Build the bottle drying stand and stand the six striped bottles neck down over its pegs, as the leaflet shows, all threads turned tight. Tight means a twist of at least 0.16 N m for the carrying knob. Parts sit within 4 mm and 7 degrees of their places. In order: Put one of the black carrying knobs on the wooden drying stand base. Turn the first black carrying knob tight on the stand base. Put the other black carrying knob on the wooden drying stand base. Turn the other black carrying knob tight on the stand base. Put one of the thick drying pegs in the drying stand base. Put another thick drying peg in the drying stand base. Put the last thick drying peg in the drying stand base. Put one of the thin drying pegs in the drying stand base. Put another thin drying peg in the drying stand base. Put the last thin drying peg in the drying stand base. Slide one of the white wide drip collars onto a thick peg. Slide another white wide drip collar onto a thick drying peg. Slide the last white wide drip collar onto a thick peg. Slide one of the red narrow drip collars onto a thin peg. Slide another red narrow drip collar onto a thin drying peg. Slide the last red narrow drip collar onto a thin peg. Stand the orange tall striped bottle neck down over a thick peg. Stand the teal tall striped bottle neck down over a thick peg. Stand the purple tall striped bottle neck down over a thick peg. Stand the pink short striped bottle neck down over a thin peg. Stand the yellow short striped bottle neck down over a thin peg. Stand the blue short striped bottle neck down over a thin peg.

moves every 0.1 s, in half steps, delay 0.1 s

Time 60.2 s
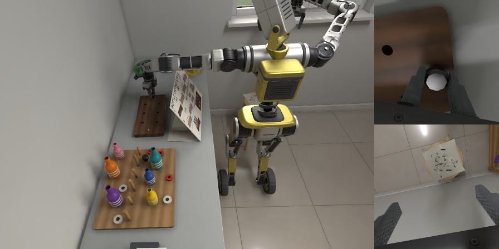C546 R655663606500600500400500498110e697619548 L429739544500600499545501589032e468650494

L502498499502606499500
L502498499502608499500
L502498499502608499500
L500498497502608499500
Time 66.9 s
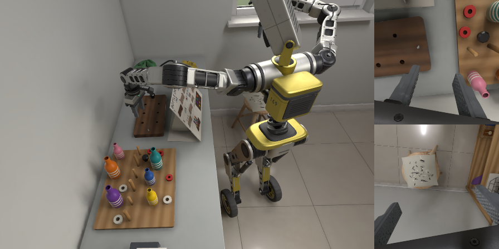C546 R613663587500600500406500466110e672619546 L431693448501600500469500405050e486612409

R500500500 B500500552
B500500539
L500500502 B500500523
R502500500 L500500502
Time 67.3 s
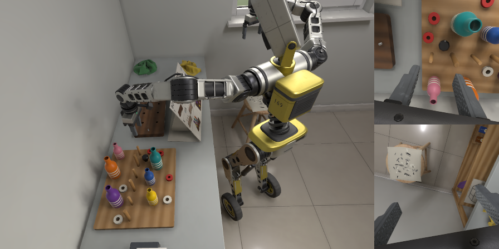C546 R590663587500600500413500450110e654619557 L434693419501600500486500401050e495612390

R504500501 L499500504
hold
L500500500
hold
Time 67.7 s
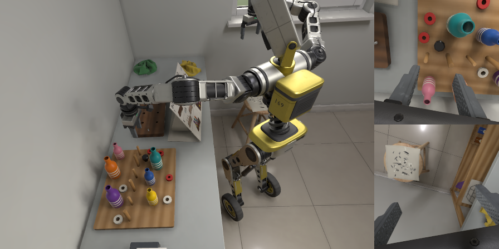C546 R590663587500600500413500450110e654619557 L434693419501600500486500401050e494612390

hold
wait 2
L500500500500498500500
L500500498500494500500
L500500498500490500500
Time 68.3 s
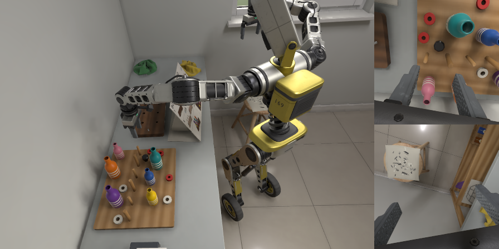C546 R590663587500600500414500450110e654619557 L434693419501600500487500401050e495612390

L501502496500484500500e501506494
L501502494500478500500
L501502494500474500500e503508491
L501502492500470500500e502510489
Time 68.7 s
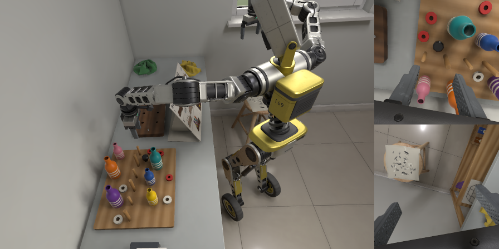C546 R590663587500600500414500450110e654619557 L434693418501600500501500400050e495613389

L503504491500466500500e504512487
L502504489500460500500e504512487
L503506491500456498500e504512489
L502506489500452498500e502514489
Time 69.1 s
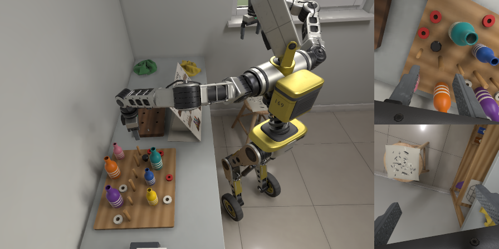C546 R590663587500600500414500450110e654619557 L434694416501600500524500403050e496615387

L502506489500448500500e504514487
L503506491500446500500e503518485
L503508491500442498500e504518487
L503510491500440498500e504518487
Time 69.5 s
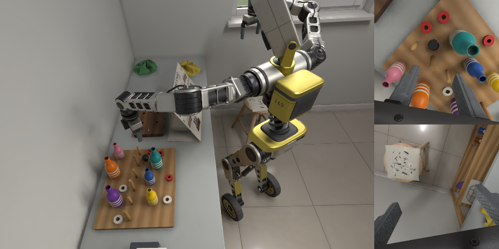C546 R590663587500600500414500450110e654619557 L435695414501600501559500419050e496618384

L503510491498438498500e504520487
L503510493498436500500e504520487
L503510495500432500500e504520487
L503510495500432498500e504522487
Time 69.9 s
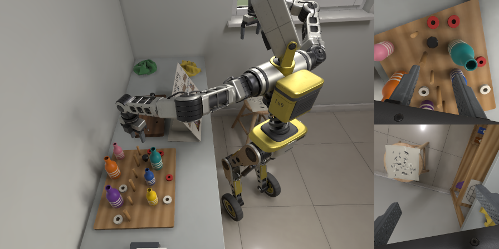C546 R590663587500600500414500450110e654619557 L436697412502600501592499461050e497624381

L501512496500432498500e500524490
L500512498498430498500e501524492
L502512500498430498500e497524494
L500512502498432498500e499524494
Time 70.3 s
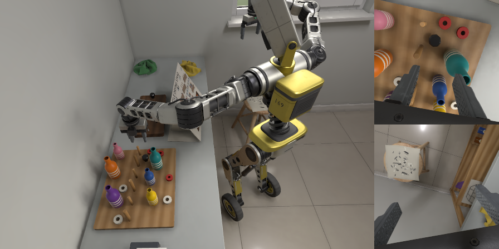C546 R590663587500600500414500450110e654619557 L436699412502600501600498506050e497628379

L500510502500432500500e499524494
L500510502498432500500e501522494
L501510504498434498500e499522496
L499510506498436498500e496524499
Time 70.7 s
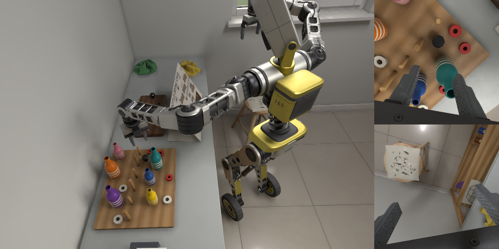C546 R590663587500600500414500450110e654619557 L436702412502600501580498559050e497634378

L497508507498438500500e498520498
L497506507498440500500e500518498
L499506506498444500500e496518501
L497506507498446500500e498516500
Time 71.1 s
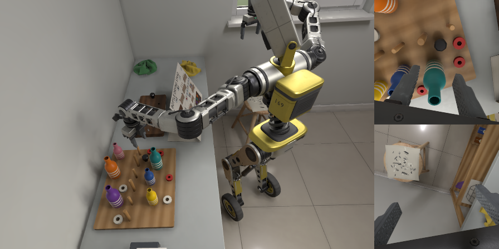C546 R590663587500600500414500450110e654619557 L436704413502600501545498589050e496638377

L497506507500450500500e498514500
L497504507500454500500e498516500
L497504507498456500500
L497504509498460500500e496510503
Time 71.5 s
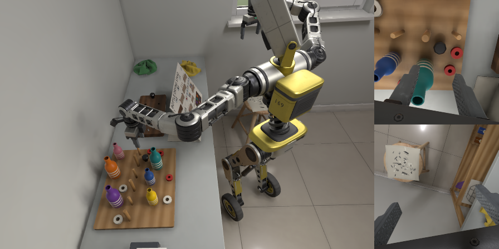C546 R590663587500600500414500450110e654619557 L435705415501600501514499599050e496641378

L497502507498466502500e498514500
L497500505500470502500
L497500505500474500500
L499502504500478500500e494508503
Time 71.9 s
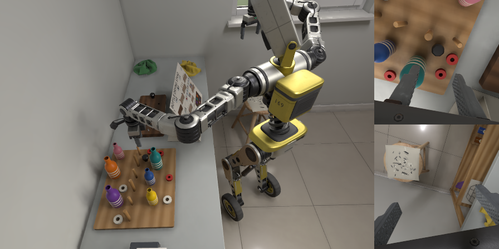C546 R590663587500600500414500450110e654619557 L434705416500600501484500599050e495643378

L499502504500484500500
L498500502500488500500
hold
L500500500500498500500
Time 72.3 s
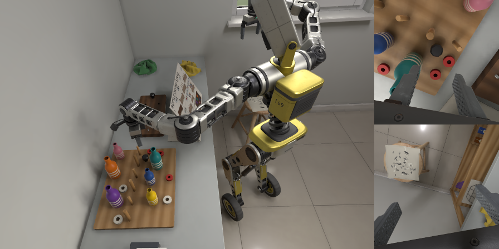C546 R590663587500600500414500450110e654619557 L434706417500600500473500596050e495644379

hold
hold
L502520502
L502542502498500502500
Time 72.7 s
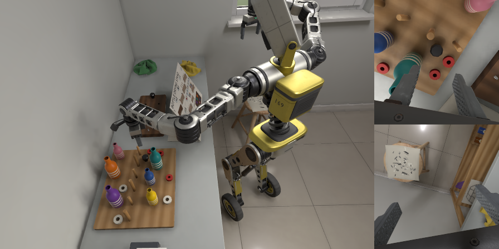C546 R590663587500600500414500450110e654619557 L434707417500600500473500596050e495644379

L500560502
L500568500500500500500e489508508
L500568500e489510508
L500564500
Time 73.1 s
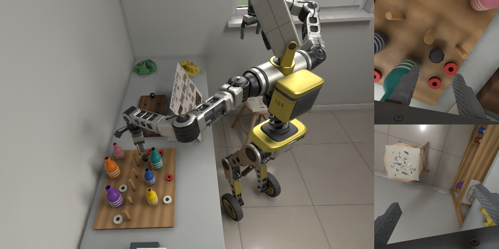C546 R590663587500600500414500450110e654619557 L434721417500600500473500596050e493645380

L500554500
L500544498
L500524500
hold
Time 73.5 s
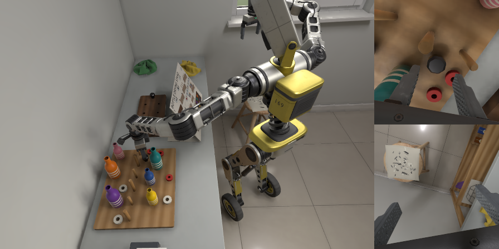C546 R590663587500600500414500450110e654619557 L434731417500600500473500596050e490645383

hold
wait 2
L500516500
L502534500
L500544500
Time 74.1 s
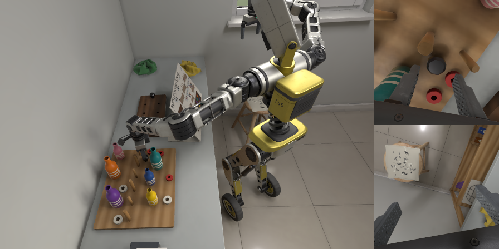C546 R590663587500600500414500450110e654619557 L434732417500600500473500596050e490645383

L500546500
L500536500
L500524498
L500512500
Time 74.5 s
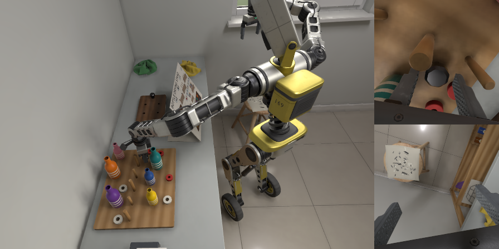C546 R590663587500600500414500450110e654619557 L435741417500600500473500596050e487646388

hold
hold
L500500500500500500460
L500500500500500500460
L500500500500500500460
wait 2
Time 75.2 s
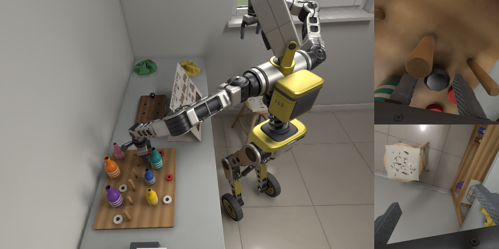C546 R590663587500600500414500450110e654619557 L435743417500600500473500596050e486646388

hold
L500500500500500500460
L500500500500500500490
L500496500500500500490
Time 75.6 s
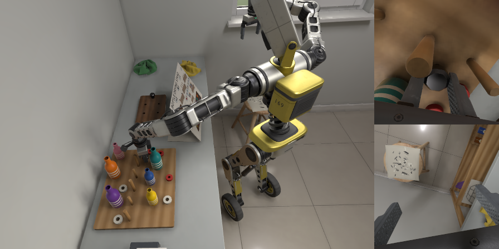C546 R590663587500600500414500450110e654619557 L435743417500600500473500596032e486646388

L500474500500500500490
L499452504500498500500
L500434520500494500500e517498481
L497428541500488500500e508502490
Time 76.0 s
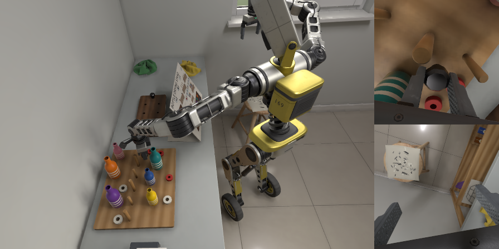C546 R590663587500600500414500450110e654619557 L435733419500600500471500596032e489646385

L496440566500480500500e490504512
L494458589500474498500
L492474603500470498500
L493482607500468500500
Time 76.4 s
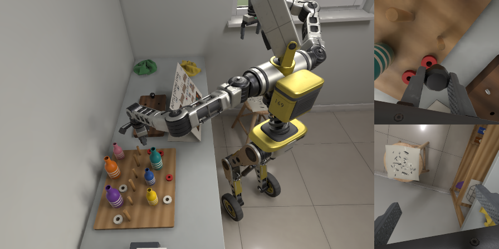C546 R590663587500600500414500450110e654619557 L433724434500600500456500590032e487646388

L493486607500468500500
L493490607500468500500
L494498601500470500500
L494510589500474502500
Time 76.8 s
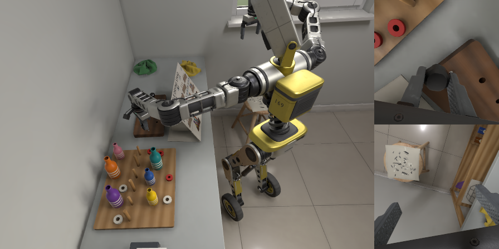C546 R590663587500600500414500450110e654619557 L432721457500600500436501577032e478647402

L496526558500484502500
L499536527502492500500
L499526506
L500510500
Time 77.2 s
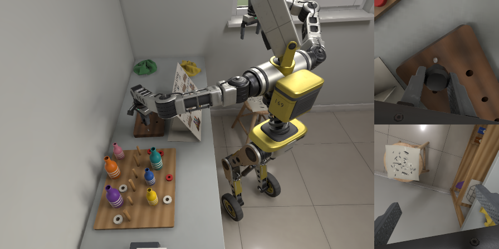C546 R590663587500600500414500450110e654619557 L431727468500600500428500569032e474649414

hold
hold
L502520500
L504538499498500502500
L504540499
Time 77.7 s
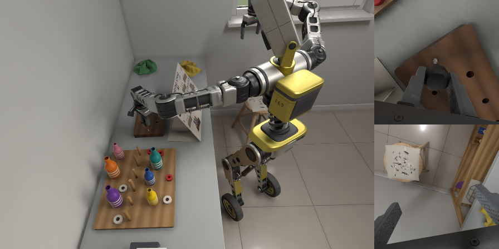C546 R590663587500600500414500450110e654619557 L431730468500600500428500569032e474650415

L504530501
L502522502e497502509
L500518500e496498513
L498514500e499500506
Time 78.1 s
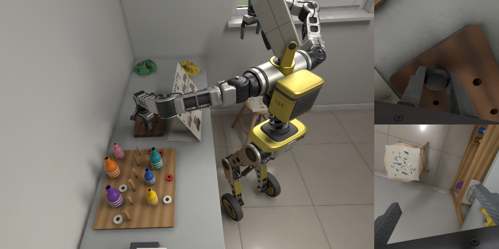C546 R590663587500600500414500450110e654619557 L432736468499600499428500569032e473651417

L500514498
L500508500
L500504500
hold
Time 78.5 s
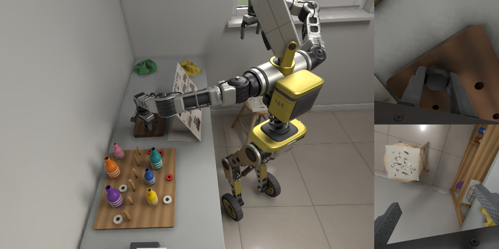C546 R590663587500600500414500450110e654619557 L432738468499600500428500569032e473651418

hold
L500504500500542500500
L500504500500586500500
L500504500500602500500
L500504500500604500500
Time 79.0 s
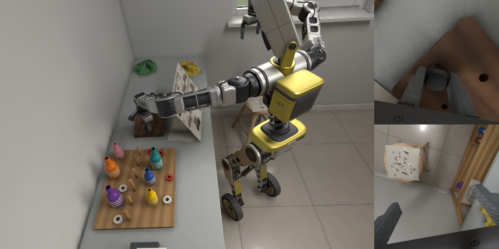C546 R590663587500600500414500450110e654619557 L432738468499600500461500592032e473652418

L500504500500604500500
L500504500498604500500
L500504502498604500500
L500504502498604498500
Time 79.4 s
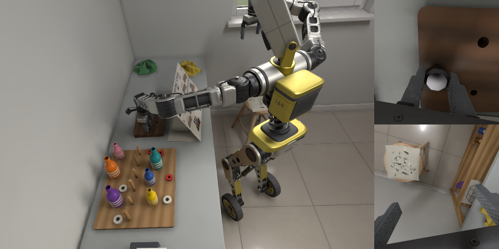C546 R590663587500600500414500450110e654619557 L432738467499600500527500596032e474652417

L500504502498604500500e499498504
L500502502498604500500
L500502502498604500500
L500502502498604500500
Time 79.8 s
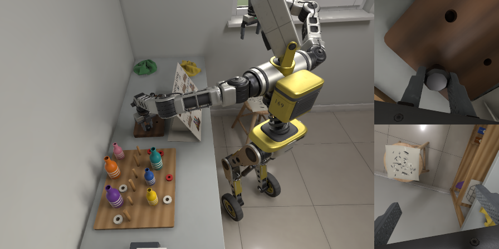C546 R590663587500600500414500450110e654619557 L432738467500600500591500542032e473652417

L500502502498604500500
L501502504498604500500
L501502504500606500500
L503502504500606500500e497496507
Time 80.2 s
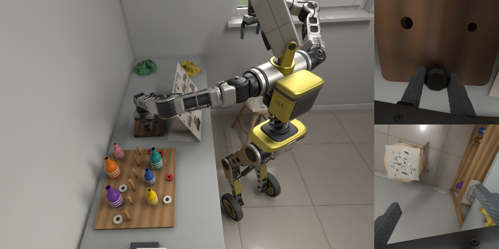C546 R590663587500600500414500450110e654619557 L432738467500600499597500476032e474653417

L503502504500604500500
L503502504500604500500
L502502502500604500500
L502502502500604500500
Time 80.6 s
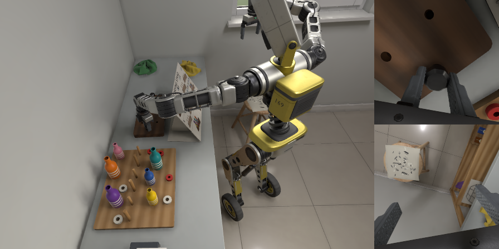C546 R590663587500600500414500450110e654618557 L432738467499600500553500415032e473652418

L502502502500604498500
L502502502498604498500
L502502502498604500500
L502502502498596500514
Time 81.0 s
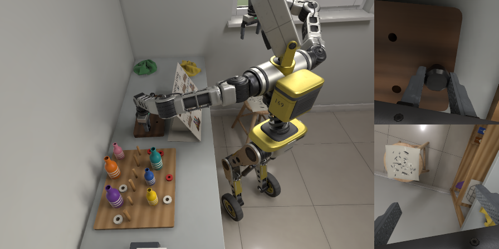C546 R590663587500600500414500450110e654619557 L432738468499600500478500402032e474653417

L502502500498560500500
L500500500498522500500
hold
L500500500500492500500
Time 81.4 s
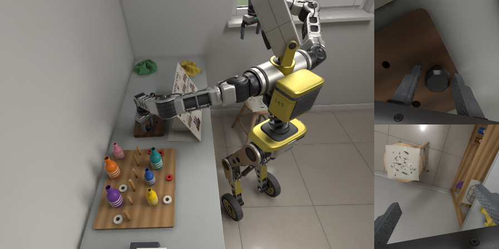C546 R590663587500600500414500450110e654619557 L432739468499600499437499423046e474653418

L500500500500454500500
L500500500500414500500e500494500
L500500500502394500500
L500500500502392500500
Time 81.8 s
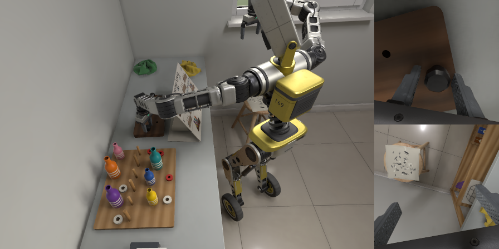C546 R590663587500600500414500450110e654619557 L432739468499600499466499406046e473653418

L500500500500392500500
L500500500500392500500
L500500500500392500500
L500500498500390500500
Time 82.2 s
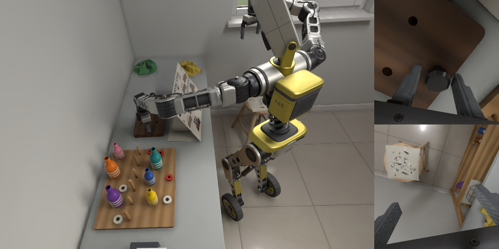C546 R590663587500600500414500450110e654619557 L432739468500600500553500416046e473653418

L500500500500390502500e498494502
L500500500500392502500
L500500502502392500500
L500500500500392500500
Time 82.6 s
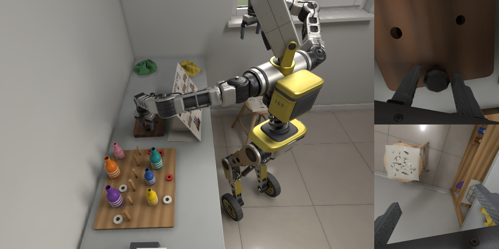C546 R590663587500600500414500450110e654619557 L432739468499600500598501481046e473652418

L500500500500392500500
L500500500500392502500
L500500500500392502500
L500500500500392500500
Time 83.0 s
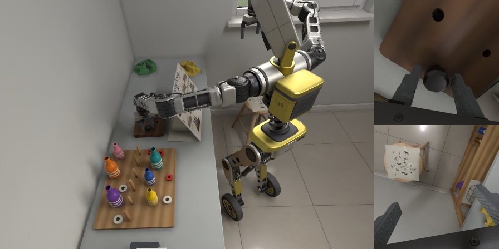C546 R590663587500600500414500450110e654619557 L432739468499600499586501550046e473652418

L500500500500390500500e499494504
L500500500500390500500
L500500502502392502500
L500502500500392502500
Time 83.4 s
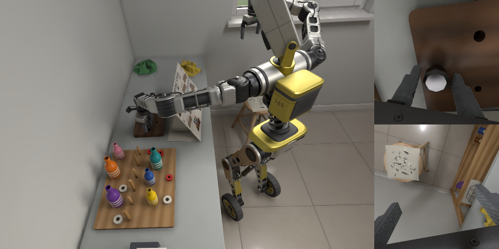C546 R590663587500600500414500450110e654619557 L432739468500600499522501598046e473652418

L500500498500392500500
L500500500500392500500
L500500500500392500500
L500500500500392500500
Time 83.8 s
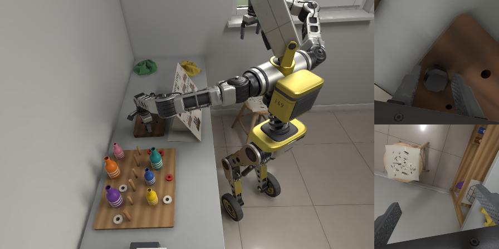C546 R590663587500600500414500450110e654619557 L432739468499600499436500577046e473652418

L500500500502390500500e498494502
L500500500500390502500
L500498500500392500500
L502500500500400500500
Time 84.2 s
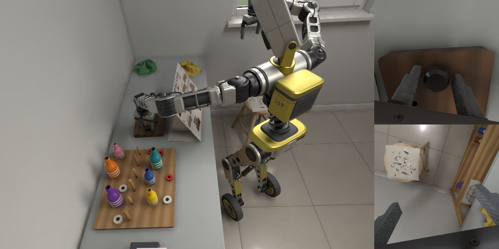C546 R590663587500600500414500450110e654619557 L432739468499600499400499506046e473652418

L500500500500436500500
hold
hold
L500500500500500500460
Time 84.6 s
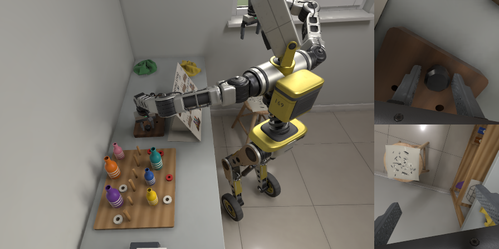C546 R590663587500600500414500450110e654619557 L432739468500600499405500468046e473652418

L500500500500500500460
L500500500500500500460
L500500500500500500490
L500500500500500500490
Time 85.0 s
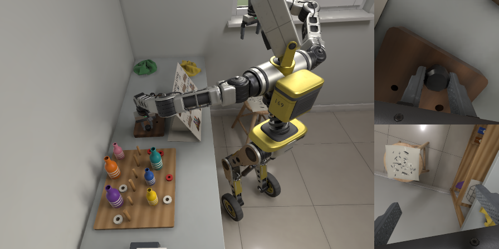C546 R590663587500600500414500450110e654619557 L432739468500600499405500468032e473652418

L500500500500500500490
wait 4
L500500500500546500500
L500500500500592500500
L500500500500608500500
L500500500500608500500
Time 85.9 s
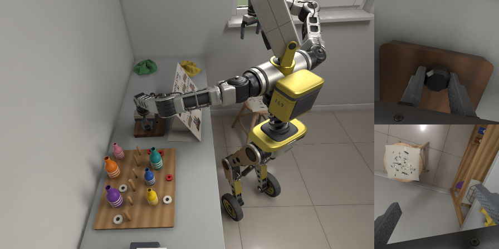C546 R590663587500600500414500450110e654619557 L432739468500600500402500521032e473652418

L500500500500608500500
L500500500500608500500e498496502
L500500500500608500500
L500500500498610500500
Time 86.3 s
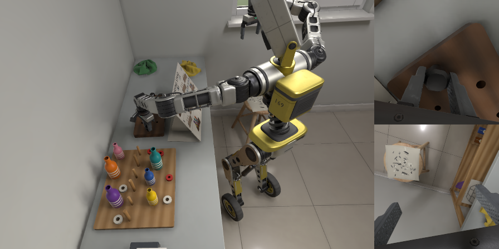C546 R590663587500600500414500450110e654619557 L432739468500600500448500585032e473652418

L500500500498610500500
L498500500498608500500
L498500500498608500500
L498500500498608500500
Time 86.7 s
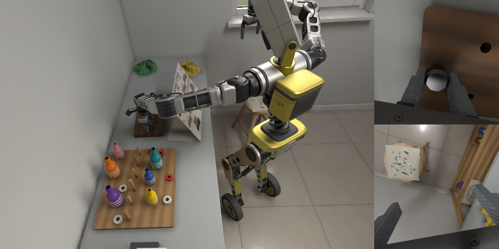C546 R590663587500600500414500450110e654619557 L432739468500600500527500596032e474652417

L498500502498610500500
L498500502498610500500
L498500502498608500500e500494502
L498500502498608500500
